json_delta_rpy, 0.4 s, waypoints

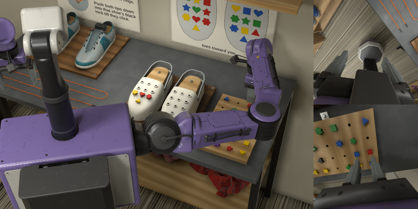R 406 -626 71, 0 1 -100, 82 -57 -1, 29. L 438 175 247, 0 0 -100, 0 -100 0, 94. Base. Camera -782 -146 1263, 71 -8 -70, -15 -99 -4

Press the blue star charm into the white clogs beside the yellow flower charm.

{"right": {"position": {"x": -7.7, "y": -40.5, "z": -51.6}, "rotation": {"roll": -0.6, "pitch": 0.0, "yaw": 0.0}}, "left": {"position": {"x": 0.2, "y": 0.4, "z": -0.1}}, "base": {"forward": 0.2, "left": 0.1, "turn_left": 0.0}}
